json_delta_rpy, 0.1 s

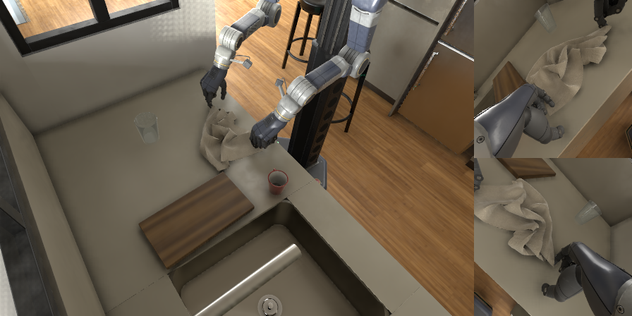R 444 -48 973, -10 -2 -100, 97 21 -10, 28, tips 15 17 124, 15 77 125, 6 43 75, -10 40 66, -22 39 60. L 422 217 972, -9 3 -100, -95 28 10, 27, tips 15 -17 125, 15 -76 125, 6 -43 75, -10 -40 66, -22 -39 59. Camera 911 728 1795, -36 -49 -79, -82 57 2

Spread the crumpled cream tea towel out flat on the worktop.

{"right": {"position": {"x": -12.3, "y": -1.6, "z": -0.2}, "grip": 0.28}, "left": {"position": {"x": -8.2, "y": 3.1, "z": 0.1}, "rotation": {"roll": 0.3, "pitch": 0.0, "yaw": 0.8}, "grip": 0.28}}
